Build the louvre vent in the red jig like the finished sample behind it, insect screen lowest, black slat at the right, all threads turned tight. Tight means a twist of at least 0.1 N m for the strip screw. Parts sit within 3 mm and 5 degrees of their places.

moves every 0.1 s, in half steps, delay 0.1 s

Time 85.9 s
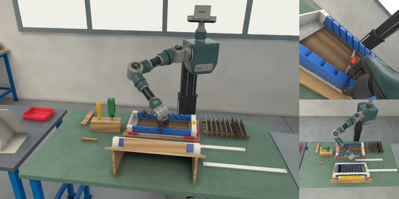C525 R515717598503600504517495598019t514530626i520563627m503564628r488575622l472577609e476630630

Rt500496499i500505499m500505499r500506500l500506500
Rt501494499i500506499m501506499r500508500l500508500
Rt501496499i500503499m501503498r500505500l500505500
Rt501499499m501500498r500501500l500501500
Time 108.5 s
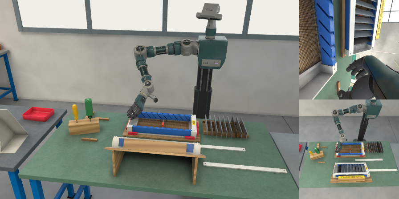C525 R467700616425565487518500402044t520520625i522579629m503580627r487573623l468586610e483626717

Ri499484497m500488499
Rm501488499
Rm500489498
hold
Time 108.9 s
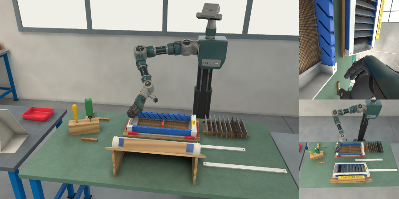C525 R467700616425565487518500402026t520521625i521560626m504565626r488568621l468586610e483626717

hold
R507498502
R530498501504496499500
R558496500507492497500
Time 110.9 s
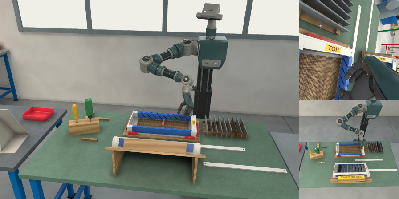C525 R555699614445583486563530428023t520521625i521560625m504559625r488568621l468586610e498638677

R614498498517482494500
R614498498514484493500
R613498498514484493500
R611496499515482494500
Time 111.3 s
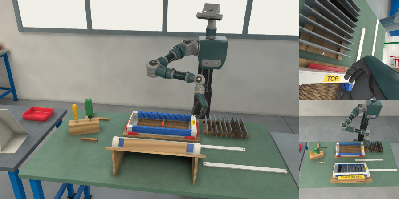C525 R578699613451586489573534440023t520521625i521560625m504559625r488568621l468586610e511640662

R613496498514482493500
R614498498514482493500e577504443
R613498498514482493500
R612498497515482494500
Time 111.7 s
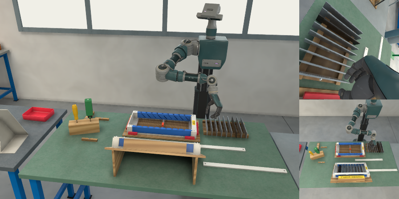C525 R601699612456590493581536454023t520521625i521560625m504559625r488568621l468586610e527642650

R613498498517484494500
R614498498516484492500
R614498498514482493500
R613498498514482493500
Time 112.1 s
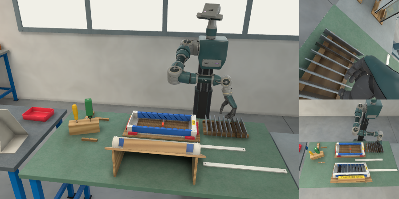C525 R624698612461592499587537468023t520521625i521560625m504559625r488568621l468586610e547644642

R611498499514482493500
R606498497512484493500
R587498497509488495500e581496493
R559498499507492495500
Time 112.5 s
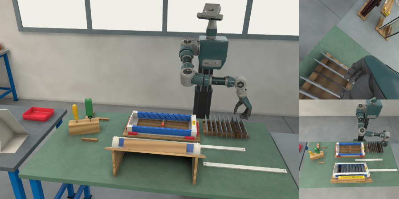C525 R647698611465593504592535483023t520521625i521560625m504559625r488568621l468586610e566644640

R528500500
R510500503501498497500
hold
hold
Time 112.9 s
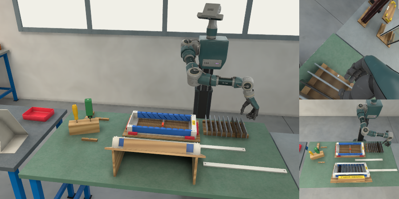C525 R652698611466594505593534487023t520521625i521560625m504559625r488568621l468586610e570644640

hold
hold
R498500501
R496500501
hold
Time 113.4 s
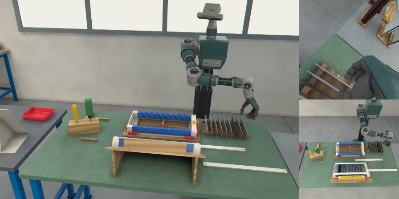C525 R652698611466594505593534487023t520521625i521560625m504559625r488568621l468586610e569644640

hold
hold
R506520504
R512540504
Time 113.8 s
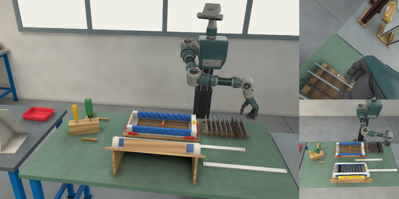C525 R652700611467594505593534486023t520521625i521560625m504559625r488568621l468586610e570645640

R517562504
R516568503498502501500
R511566502
R507552502
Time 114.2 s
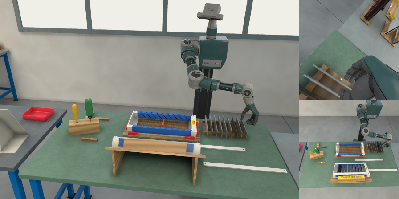C525 R655713612466594505593535486023t520521625i521560625m504559625r488568621l468586610e574651643

R503540501
R499532503
R499518503
hold
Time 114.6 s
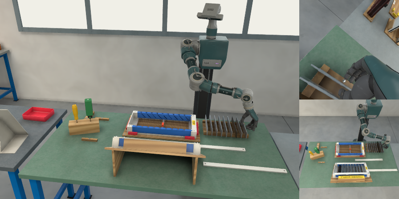C525 R655720612466594505593534486023t520521625i521560625m504559625r488568621l468586610e575654644

hold
hold
Rt501512500i500487495m501487493
hold
Ri499487494m501488493
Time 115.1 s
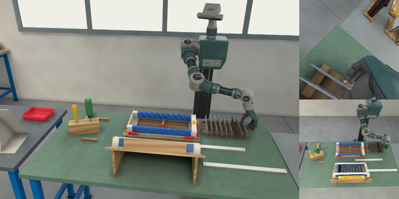C525 R655720612466594505593534486005t520529625i521550622m504549620r488568621l468586610e575654644

Ri499492495m501493494
Rt499504500i499494496m500495495
Rt498507499i499492495m500493494
Rt497510498i499491494m500492493
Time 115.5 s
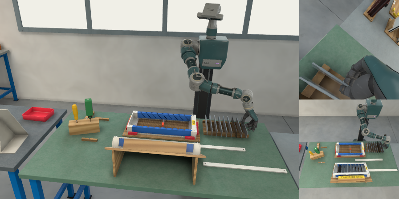C525 R655720612466594505593534486000t520530626i521543618m505544615r488568621l468586610e575654644

Rt497513496i499490493m502491492
Rt497516495m501491492
Rt497517494m500491491
Rt497520494m500491491
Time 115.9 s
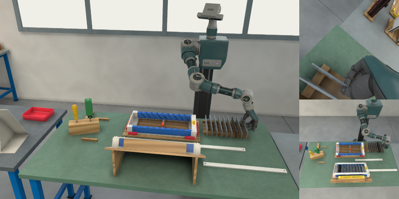C525 R655720612466594505593534486000t518530625i520541616m505542613r488568621l468586610e575654644

hold
hold
hold
R499476503
R496448501e491472486
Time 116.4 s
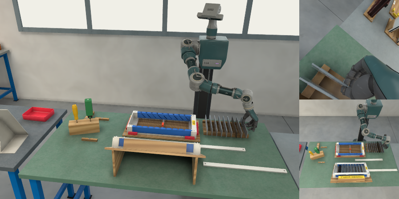C525 R655718612466594505593534486000t517530625i520541616m505542612r488568621l468586610e575654644

R488422502499500498500e475460479
R472414504499500496500
R438434506498498488500
R407462509495496481500
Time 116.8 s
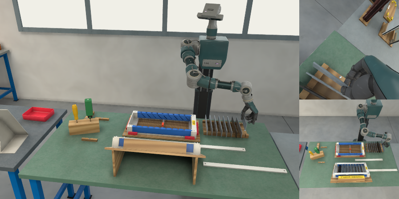C525 R650703612470595503594530486000t517529625i520541616m505541611r488568621l468586610e565647641

R386488510493496477500
R385494511493496475500
R386496510493496475500
R389498512493496475500e372512569
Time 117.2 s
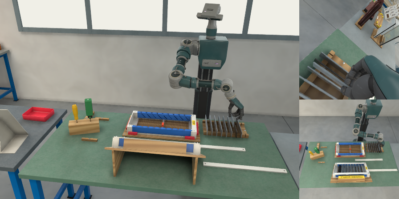C525 R627701613487599497598512487000t517529625i520541616m505541611r488568621l468586610e535652650

R389498512493496475500e380506579
R390498509493496475500e391504586
R388498510493496475500
R388498510493496475500
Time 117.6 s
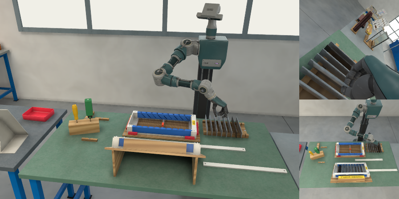C525 R604701615506599491599493490000t517529625i520541616m505541611r488568621l468586610e512653667

R390498509493496475500
R390500509492494473500
R390500509492494473500
R388502510493496475500
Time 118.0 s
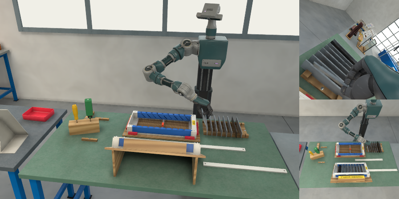C525 R581700616525596486596474494000t517529625i520541616m505541611r488568621l468586610e498653687

R390504509493496475500
R392506508493494475500e480500555
R393510506493494475500e488500541
R398510506493496477500
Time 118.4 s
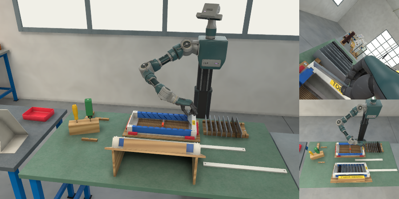C525 R559701617542589482590457499000t517529625i520541616m505541611r488568621l468586610e494653699

R419510507493498481500
R446508505495498487500
R475504503
hold
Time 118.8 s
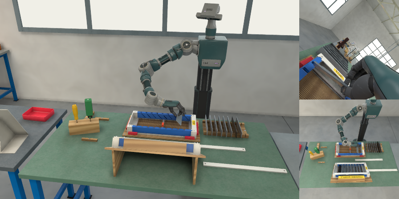C525 R546703618552583479585447502000t517529625i520541616m505541611r488568621l468586610e494654702

hold
R503498503
hold
hold
hold
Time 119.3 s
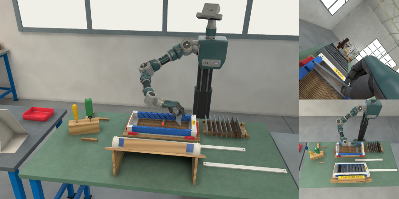C525 R546703618551583480585448502000t517529625i520541616m505541611r488568621l468586610e494654702

hold
R505498502
hold
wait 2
R508506504508500499500
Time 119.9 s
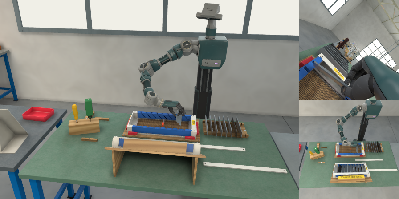C525 R546703618551583480585448502000t517529625i520541616m505541611r488568621l468586610e494654702

R516512503515502501500
R518514502517504500500
R516510503513504501500
R513508501
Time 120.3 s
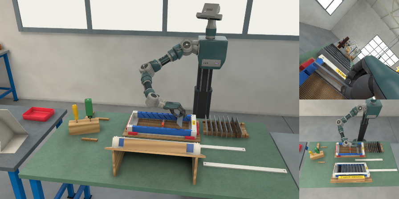C525 R549706619551585488585448494000t517529625i520541616m505541611r488568621l468586610e495655700

R513506501503500501500
R509508501
R507508502
R508506504500500500500
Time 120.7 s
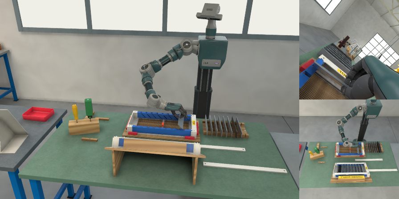C525 R550708619551585489585448493000t517529625i520541616m505541611r488568621l468586610e496656699

R510504505502498499500
R510504505502496499500
R509504501504496499500
R508506499504496500500
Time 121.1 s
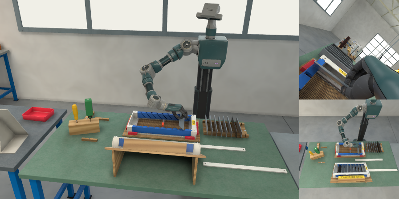C525 R552709619552585491585448494000t517529625i520541616m505541611r488568621l468586610e497657698

R510508498504494500500
R512510498504496500500
R514512497
R510508498
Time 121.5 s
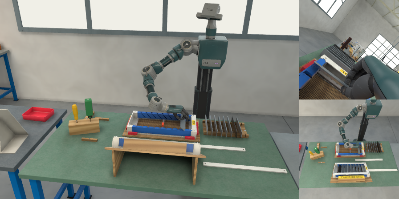C525 R554711618552585495585448495000t517529625i520541616m505541611r488568621l468586610e498659695

R505504502500498500500
hold
R501498502500500500500
R503500501
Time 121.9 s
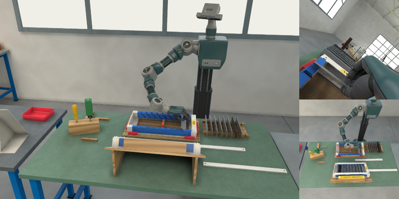C525 R554711618552585496585448495000t517529625i520541616m505541611r488568621l468586610e499660694

R511508500e502500493
R519516499
R523520498
R521520499
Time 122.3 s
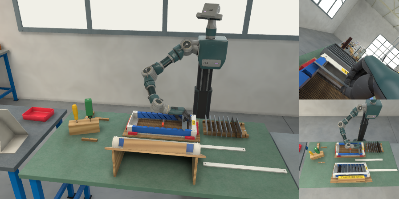C525 R557714618552585496585448495000t517529625i520541616m505541611r488568621l468586610e500661693

R517516500
R513512501
R509506501
hold
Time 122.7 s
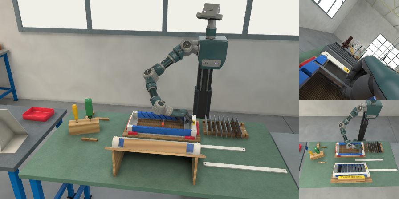C525 R560717618552585496585448495000t516529625i520541616m505541610r488568621l468586610e501662693

hold
R493490503
R481480505
R472470506
R471468507
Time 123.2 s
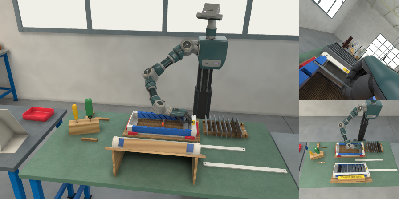C525 R557714618552585496585448495000t516529625i520541616m505541611r488568621l468586610e500660694

R470468505
R472470506
R472470506
R472470506
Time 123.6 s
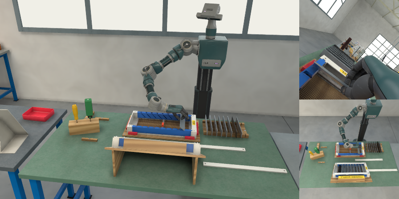C525 R551708619552585495585448495000t516529625i520541616m505541611r488568621l468586610e497657696

R477470507
R481476505
R491484504
hold
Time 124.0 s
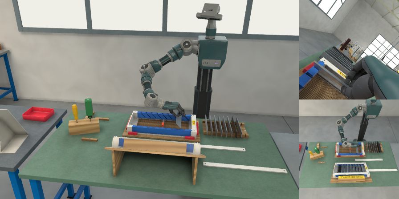C525 R546703620552585495585448495000t516529625i520541616m505541611r488568621l468586610e495655697

hold
hold
hold
R504504505494506500500e493494511
R507510508490510502500
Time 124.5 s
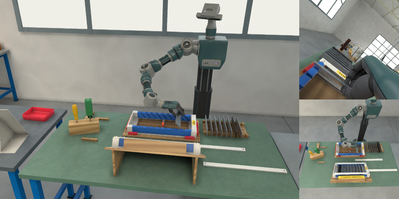C525 R546703619552585495585447495000t516529625i520541616m505541611r488568621l468586610e495654698

R507516508490508502500
R506518504
R507522497498502501500
R509522496
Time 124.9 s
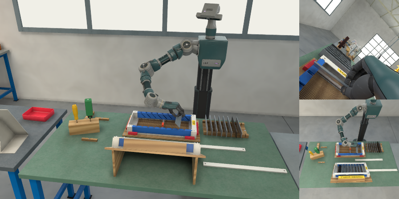C525 R546706620551585488585448494000t516529625i520541616m505541611r488568621l468586610e494655700

R508512499
R505506502t496507498m500502502
Rt497512497m500503504
Rt497517496m500504505
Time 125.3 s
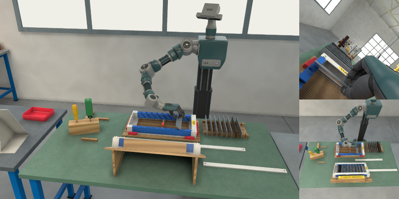C525 R547708619551585488585448493000t516528625i520541615m505540611r488568621l468586610e495656700

Rt498522494m500502502
R503496503t499527492m500499499
R503488503t500528491m500498498
R503488501
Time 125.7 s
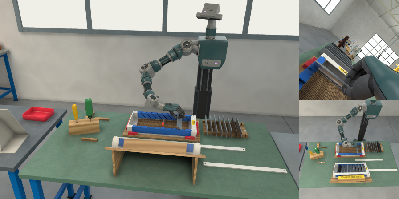C525 R547708619551585488585448493000t515532625i520543617m505544614r488568621l468586610e495655700

Rt497504498m500495495
Rt497506497m501491493
Rt498508496m501490491
Rt499515494m502491492
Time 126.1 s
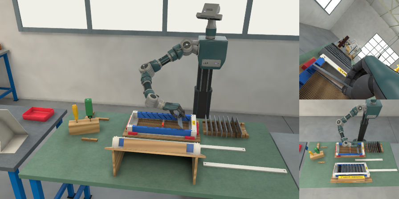C525 R547707619551585488585448493000t513528625i520540615m505541611r488568621l468586610e495655700

R505498502498506501500t501521493m501493494
R509498501497512499500t502527492m500495497
R511498502495518498500
R511498502495520498500
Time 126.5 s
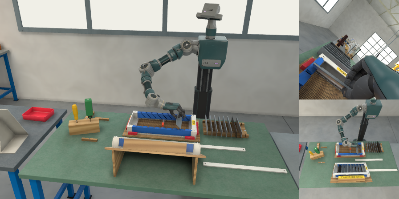C525 R548707619551585484584447489000t514528625i520539615m505540610r488568621l468586610e494655703

R509498501496518500500m500503503
R508500499497514499500m500504504
R508502499m500504504
R511506500t502522493i499491494m500500501
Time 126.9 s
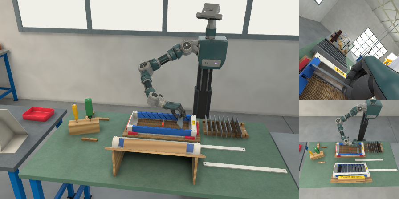C525 R550707618549584476582446481000t513531625i520542616m505544614r488568621l468586610e493655707

R511508502498500501500m500497497
R510508503i499491494m500493494
R508506505
R508504505502498499500m500495496
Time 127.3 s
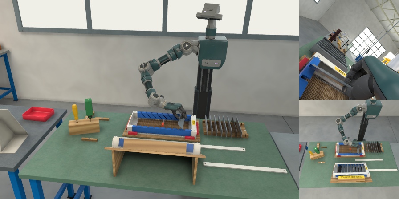C525 R551709618549584476582446481000t514531625i520542616m505544614r488568621l468586610e493656707

R510504503504496500500m500493494
R508504499504496500500m500491493
R508506499504496500500m501491492
R508508499504496499500i499492495
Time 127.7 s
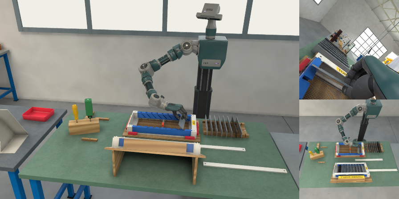C525 R552710619550584479582447481000t514531625i520541616m505543613r488568621l468586610e494657705

R512510498504496499500m502491491
R514512497
R512508498e504500488
Re500496494
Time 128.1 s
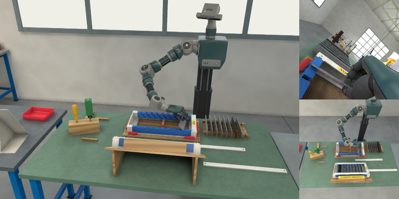C525 R555712618551584482582446482000t514530625i520541616m505543611r488568621l468586610e496658703

Rm500498501
Rm500497501
R501496504m500495500
R491488505m500494499
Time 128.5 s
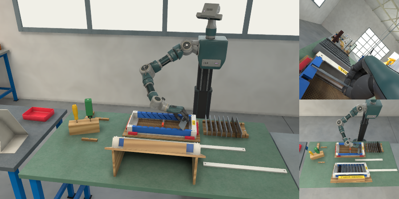C525 R555712618551584482582446482000t513530625i520541616m505543614r488568621l468586610e495658703

R479476506m500492496
R472470506m500491493
R472468506
R472468506
